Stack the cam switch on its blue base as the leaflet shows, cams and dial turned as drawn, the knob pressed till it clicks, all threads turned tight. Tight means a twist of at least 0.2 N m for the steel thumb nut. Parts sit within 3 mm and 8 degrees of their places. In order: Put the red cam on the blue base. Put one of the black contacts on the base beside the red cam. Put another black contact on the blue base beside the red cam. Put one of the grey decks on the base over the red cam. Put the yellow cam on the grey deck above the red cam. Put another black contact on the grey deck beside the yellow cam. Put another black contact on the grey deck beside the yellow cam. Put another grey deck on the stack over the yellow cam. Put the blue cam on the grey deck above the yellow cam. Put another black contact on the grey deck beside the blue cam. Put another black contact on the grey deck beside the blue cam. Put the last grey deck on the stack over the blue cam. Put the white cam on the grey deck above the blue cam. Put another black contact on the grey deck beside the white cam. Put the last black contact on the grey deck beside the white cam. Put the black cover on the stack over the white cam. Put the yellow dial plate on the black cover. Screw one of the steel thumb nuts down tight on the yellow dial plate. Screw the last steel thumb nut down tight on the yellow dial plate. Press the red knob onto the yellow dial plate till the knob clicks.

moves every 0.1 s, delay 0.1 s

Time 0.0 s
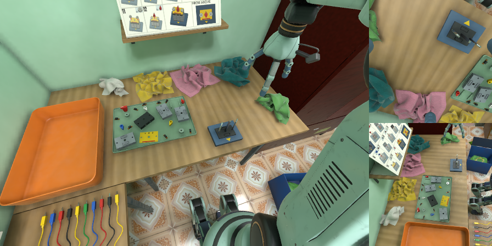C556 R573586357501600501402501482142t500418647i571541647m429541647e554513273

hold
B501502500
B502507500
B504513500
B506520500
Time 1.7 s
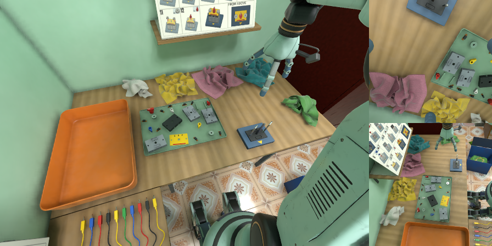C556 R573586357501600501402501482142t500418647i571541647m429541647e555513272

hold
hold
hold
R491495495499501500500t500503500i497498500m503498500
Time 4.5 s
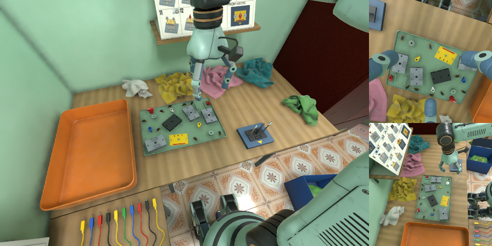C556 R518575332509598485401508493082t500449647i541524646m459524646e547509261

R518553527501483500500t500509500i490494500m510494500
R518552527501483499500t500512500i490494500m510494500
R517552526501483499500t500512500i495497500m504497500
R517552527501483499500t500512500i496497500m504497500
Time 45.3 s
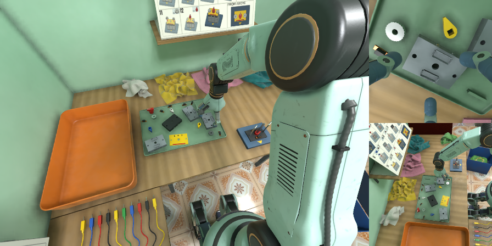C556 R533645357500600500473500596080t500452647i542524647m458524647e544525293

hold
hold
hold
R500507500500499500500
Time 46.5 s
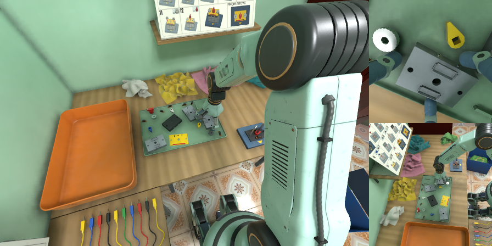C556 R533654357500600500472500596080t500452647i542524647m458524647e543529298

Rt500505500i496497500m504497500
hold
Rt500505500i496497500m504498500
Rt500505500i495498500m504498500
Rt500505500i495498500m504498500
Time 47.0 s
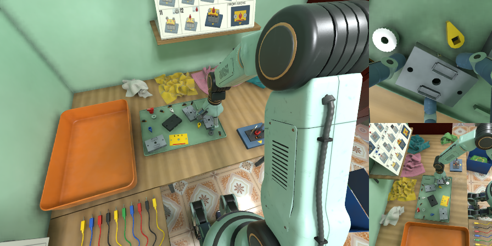C556 R533654357500600500472500596070t500458647i538521647m462522647e543529298

Rt500506500i495497500m504498500
Rt500502499i498498499m502499499
Rt500505498i494496498m507496498
Rt500508498i489494497m511494498
Rt500509498i488494497m512493497
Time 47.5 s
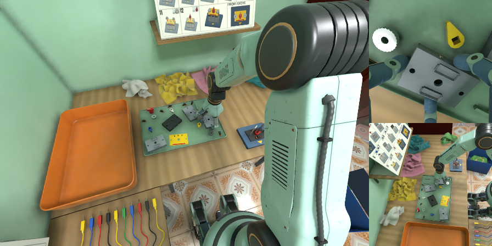C556 R533654357500600500472500596064t500461646i535520647m464521646e543529298

hold
hold
R500492500
R501483500
R506476497500504500500
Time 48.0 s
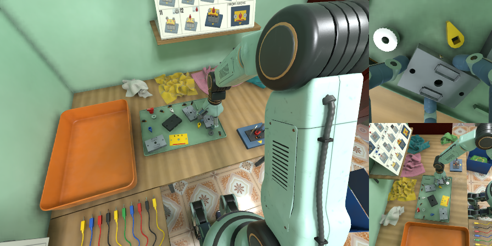C556 R533653357500600500472500596062t500462646i534519646m465520646e543528297

R513473494500511500500
R526473489500521500500
R537475484500530500500
R544473480500538500500
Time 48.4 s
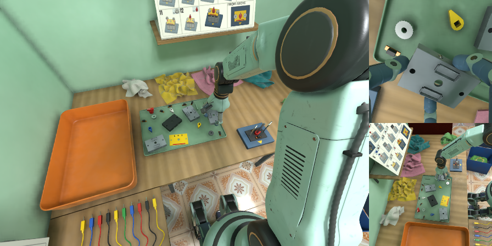C556 R539642354500600500489500599062t500462646i534519646m465520646e546522289

R547472478500541500500i488495497
R548472479500540499500
R548471479499540499500
R549471478499541500500
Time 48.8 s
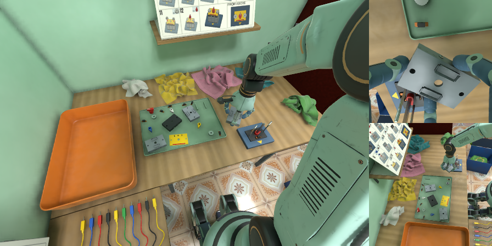C556 R559629345499600502546499589062t500462646i534520646m465520646e552514276

R546473479500539500500
R542475482500535499500
R536479485499530499500
R526488489499522500500
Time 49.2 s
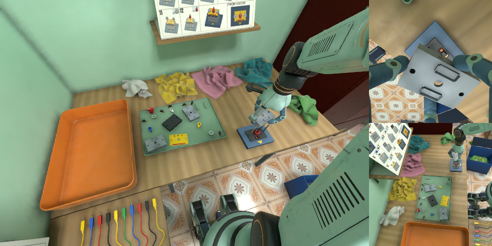C556 R580617336499600502587500548062t500462646i534520646m465520646e554510265

R516496494499514500500i488496497m512495497
R507499497499506499500
hold
R500500500
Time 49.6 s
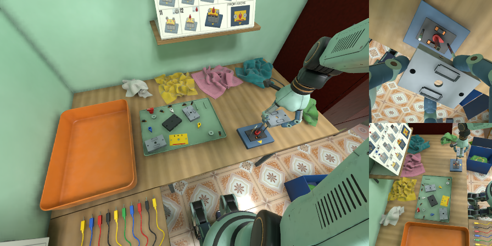C556 R588614332499600502596500526062t500463646i534520646m465520646e554510263

hold
hold
hold
R498507503
R495515506
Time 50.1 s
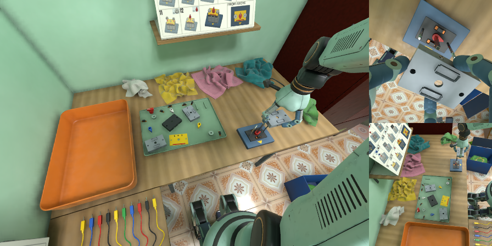C556 R588614332500600501596500527062t500463646i534520646m465520646e554510263

R493519508499500500500
R493519509499499500500
R495517507m513495497
R497513504
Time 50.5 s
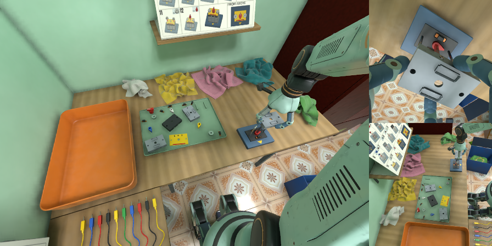C556 R585622336500600500596500527062t500463646i534520646m465520646e556512269

R498510501
R499508500
R500506500
R500505500
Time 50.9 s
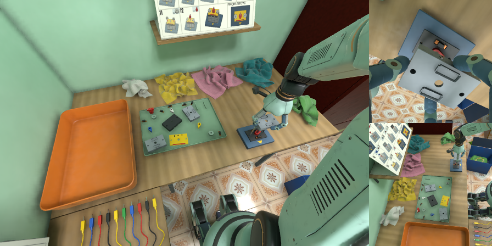C556 R584627337500600500596500528062t500463646i534520646m465520646e557513272

R500503500
hold
hold
R500508500
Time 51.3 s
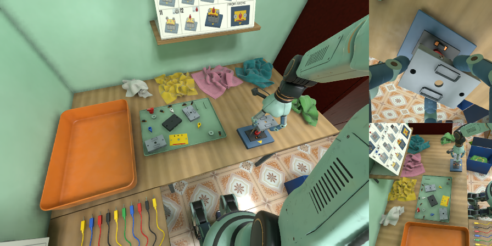C556 R584628337500600500596500528062t500463646i534520646m465520646e557513273

R500517500
R501522500
R501524500
R500525500500500499500
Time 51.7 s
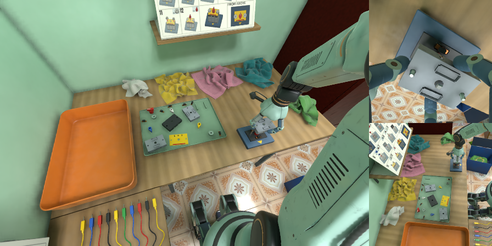C556 R584634337500600500596500528062t500463646i534520646m465520646e559515277

R500525500
R500522500
R500517500
R500513500
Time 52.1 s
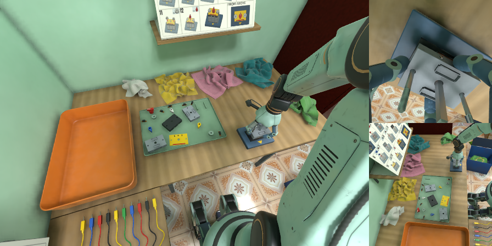C556 R584645337500600500596500528062t500463646i534520646m465520646e561518283

R500510499
Rm514495497
R500501500
hold
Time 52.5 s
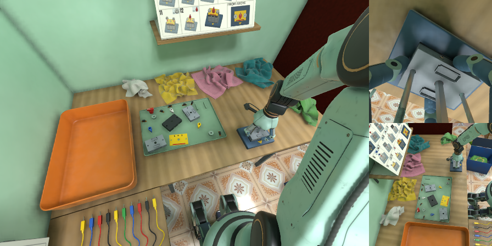C556 R584649337500600500596500528062t500463646i534520646m465521646e562520286

hold
Rt500505499i491496498m510497498
Rt500502500i497499500m503499500
Rt500499500i501501500m499501500
Rt500497500i503502500m497501500
Rt500495500i504502500m496502500
Rt500493500i505502500m495503500
Ri503501500m498501500
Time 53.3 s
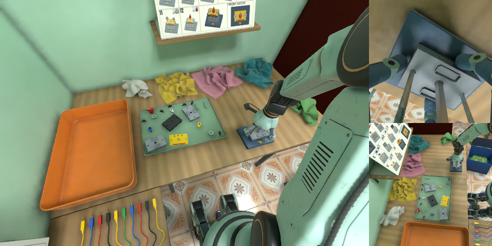C556 R584649337500600500596499528070t500459646i538522646m461522646e562520286

hold
R500499500
R500491500
R500481500
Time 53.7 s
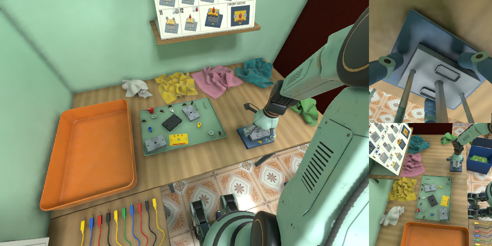C556 R584649337500600500596500528076t500454646i540523646m460523646e561520286

R500469500
R499458500500499500500
R493454502500495500500
R484457504499489501500t500506500i495497500m505497500
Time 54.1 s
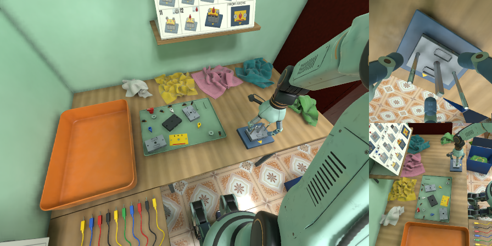C556 R584633337501600501596499529076t500454646i540523646m460523646e559515277

R466475509499477501500t500512500i490494500m510494500
R450494513500465500500t500512500i490494500m510494500
R443509515500461500500t500512500i490494500m510494500
R443517514500461501500t500512500i490494500m510494500
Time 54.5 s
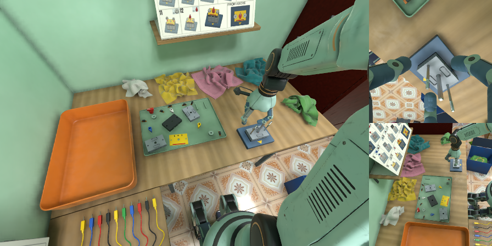C556 R567625341501600500577499564054t500466646i531518646m469518646e554512271

R446523513500462501500t500505500i491495500m510495500
R447526513500462501500t500505500i496498500m504498500
R448527513500464501500t500501500
R448528513500464501500t500504499i496498499m504498499
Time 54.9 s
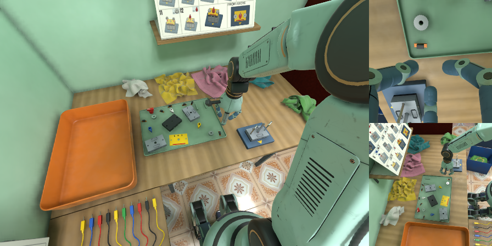C556 R543635347501600500529500596034t500475646i522513646m478513647e549516279

R453525511500468502500t500501500i498499500m502499500
R461521510500473502500t500503499i495497498m505497498
R470516508500479501500t500499500i501500500m499500500
R480511505501486501500t500499501i501500501m499500501
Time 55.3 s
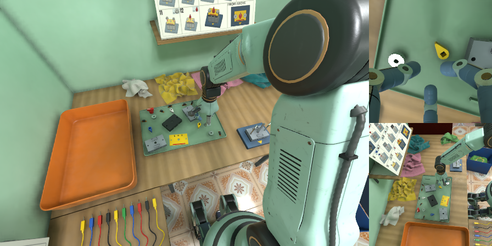C556 R524645352501600499484501599028t500478646i519511645m481511645e541523290

R490505502501493501500
R497502500
hold
R500500500500500500500
hold
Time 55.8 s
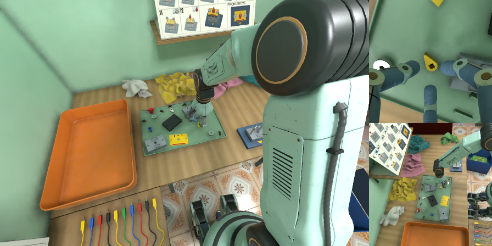C556 R520647353500600500475500597031t500476647i520511647m479512647e539525292

R500501500
R501508500
R501516499
R500517500
R500514500
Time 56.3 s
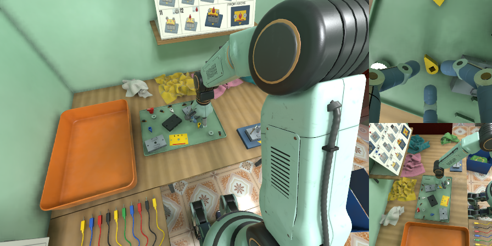C556 R520650353500600500475500597031t500476647i520511647m479512647e538527294

R500508500
R500503499500499500500
hold
Rt500506500i495498500m505497500
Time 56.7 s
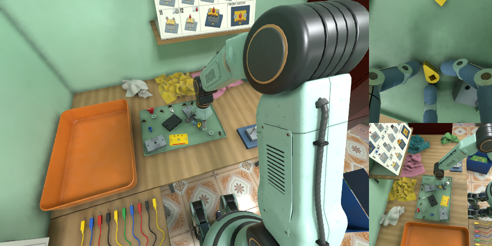C556 R520654353500600500474500597031t500476647i520511647m479512647e537528296

hold
Rt500506500i495497500m505497500
Rt500506500i495497500m505497500
Rt500506500i495497500m505497500
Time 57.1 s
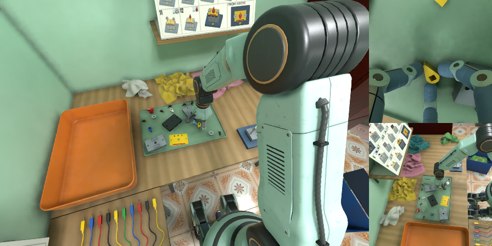C556 R520654353500600500474500597021t500482647i516509647m484509647e538528296

Rt500506499i499499499m503498499
Rt500502498i497498498m504498498
Rm503499498
Rt500500499
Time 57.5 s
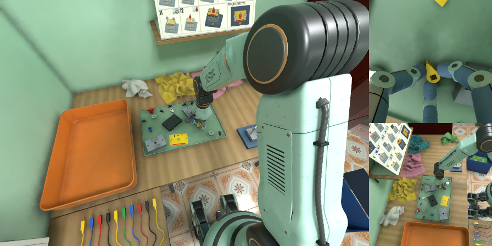C556 R520654353500600500474500597015t500487647i515509647m486507647e538528296

Ri496498498
hold
hold
R500492500
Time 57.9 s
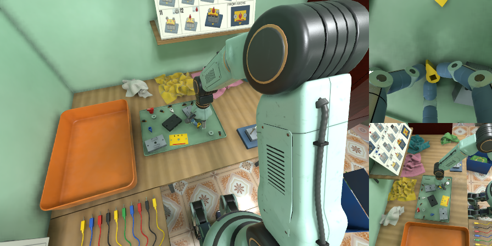C556 R520654353500600500474500597015t500486646i515508647m486507647e538528296

R501483500500501500500
R508477498500503500500
R518475496500507500500
R533477493500513500500
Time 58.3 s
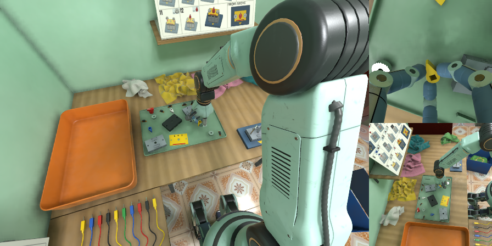C556 R522648352500600500476500597015t500486646i515508647m486507647e539525292

R547480489500518500500
R554481487500520500500
R556481487500521499500
R557480487500522499500
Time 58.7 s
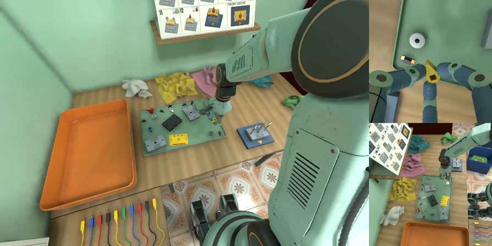C556 R540638348499600501501499600015t500486646i515508647m486507647e547518283

R557480486500522499500
R556481486500522499500
R557481487500522499500
R552482488499520499500
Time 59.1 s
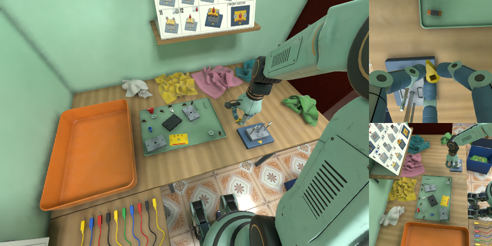C556 R566630342500600502534498594015t500486646i515508647m486507647e553513274

R547485490499518499500
R532495493500512499500
R518505496500507499500
R508506499
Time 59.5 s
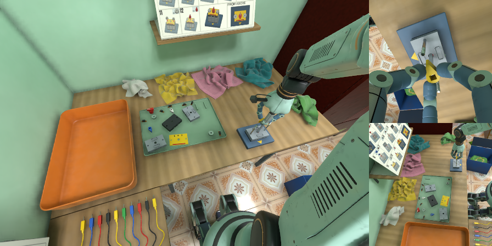C556 R585624337500600502557499582015t500486646i515509647m486507647e556512271

hold
hold
hold
R500504500501499500500
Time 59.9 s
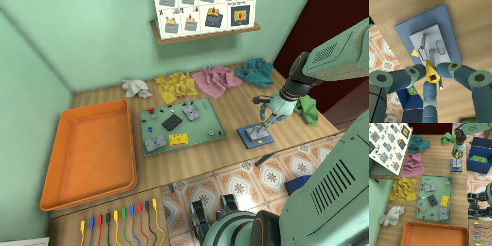C556 R587625337501600501559499581015t500486646i515509647m486507647e557513272

R500507500501498500500
R500507500501498500500
R500506500
R500504500
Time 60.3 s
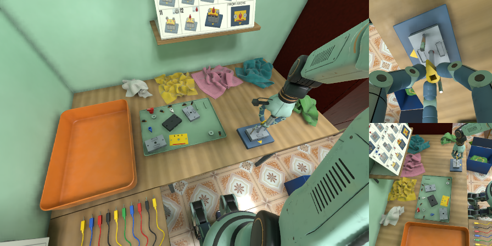C556 R587628337501600502557498582015t500486646i515509647m486507647e558513272

hold
hold
hold
R500508500
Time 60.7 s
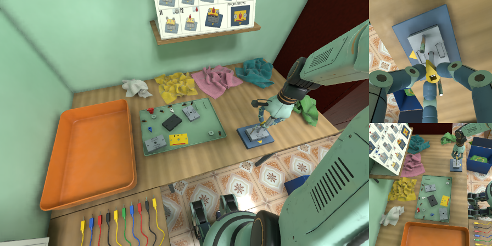C556 R587629337501600503557497582015t500486646i515509647m486507647e558513273

R500517500
R500523500
R500525499
R500522500
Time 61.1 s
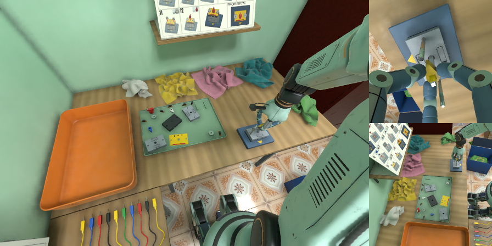C556 R587635337501600503557497582015t500486646i515508647m486507647e559515276

R500518500
R500514500m503501499
R500510500
R500506499
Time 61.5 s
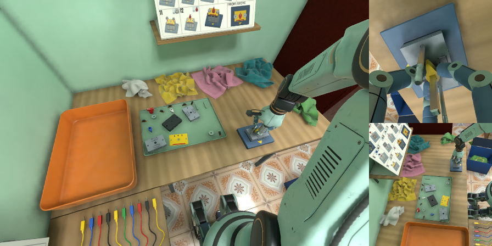C556 R587643337500600503557497582015t500486646i515509647m486507647e561518282

hold
hold
Rt500501500i498499500m501500500
Rt500499500i499500500m500499500
Rt500498500i502501500m498501500
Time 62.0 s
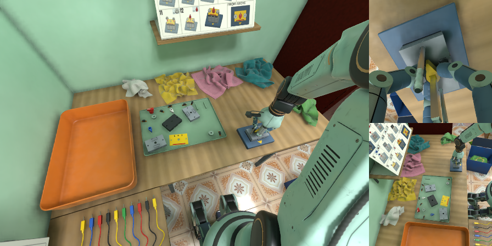C556 R587645337500600503557497582016t500485647i515509647m486508647e561518282

Rt500495500i504502500m496502500
Rt500493500i506503500m494504500
Rt500492500i505503500m494504500
Rt500492501i501501500
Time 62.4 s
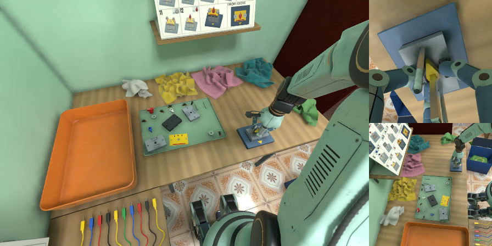C556 R587645337500600503557497582024t500483645i519511647m482510646e561518282

R500500500t500492502m499500500
R500495500
R500486501t500500501
R500473500t500503500m501500500
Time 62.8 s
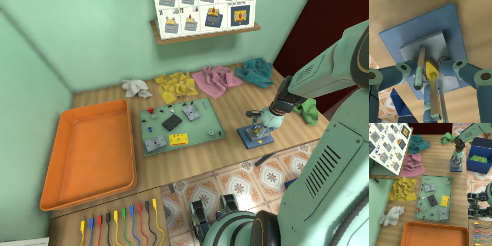C556 R587643337500600503557497582031t500474647i520511647m480511646e561518282

R500460500
R489460504500497500500t500502499i498499499m502499499
R471474510499491500500t500505498i493496498m507496498
R455491516499486500500t500502499i498499499m502499499
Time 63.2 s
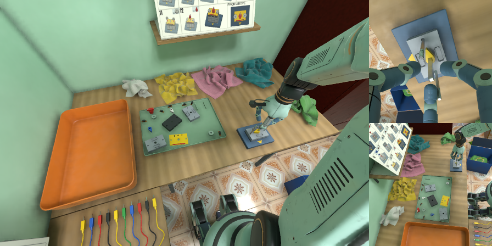C556 R583628338501600503554497584027t500478646i519511646m482511646e557513273

R446503520499483500500t500505499i494497498m505497498
R443510521499482500500t500500501i502501501m498501501
R441512521500482501500t500501500i498499500m502499500
R440512521500482501500t500498501i502501502m497501502
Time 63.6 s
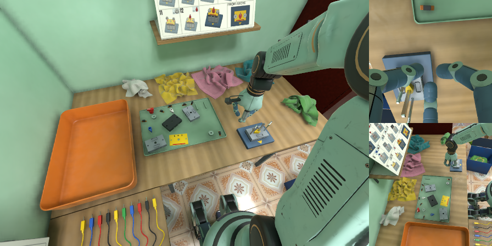C556 R560629346501600502531498595019t500481646i515509645m485509645e553514275

R441511521500481501500i502501501m498501501
R441512521500481501500t500499501m498501501
R441512521500481501500
R441512521500482501500
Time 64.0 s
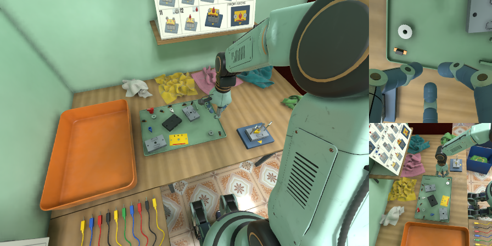C556 R534634355501600501503499600023t500480647i517510646m483510646e546519285

R441512522500482501500
R441513522500481501500
R441513522500481501500
R442512521500482501500
